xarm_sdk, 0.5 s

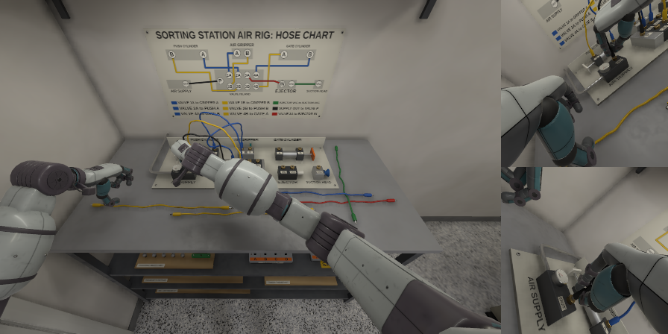R 728 261 93, 47 5 -88, 64 67 37, 0, tips 18 47 153, 35 68 156, 10 60 153. L 564 465 89, 5 -1 -100, -98 17 -5, 35, tips 23 -20 140, 23 -96 141, 8 -54 93. Base. Head 0 45. Camera 115 -1 666, 71 0 -71, 0 -100 0
right.set_servo_cartesian([727.5, 260.9, 93.5, 157.2, 16.5, 129.7])
right.set_gripper_position(0)
right.move_thumb(17.8, 47.0, 153.4)
right.move_index(35.3, 67.6, 156.4)
right.move_middle(9.6, 59.7, 153.3)
left.set_servo_cartesian([563.7, 465.3, 88.9, -177.0, 0.1, -99.6])
left.set_gripper_position(248)
left.move_thumb(23.1, -20.1, 139.7)
left.move_index(23.0, -96.4, 141.3)
left.move_middle(8.1, -53.9, 93.0)
base.move(0.0, 0.0, 0.0)
head.move(-0.1, 45.0)

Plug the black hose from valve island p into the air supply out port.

right.set_servo_cartesian([725.5, 260.9, 86.8, 153.1, 20.1, 128.4])
right.move_thumb(25.0, 80.5, 139.3)
right.move_index(29.0, 46.5, 147.9)
right.move_middle(6.6, 47.8, 146.8)
left.set_servo_cartesian([564.8, 465.6, 89.0, -177.0, 0.1, -99.6])
left.set_gripper_position(250)
left.move_thumb(22.6, -19.4, 139.7)
left.move_index(23.5, -96.7, 141.2)
left.move_middle(8.0, -53.9, 93.1)
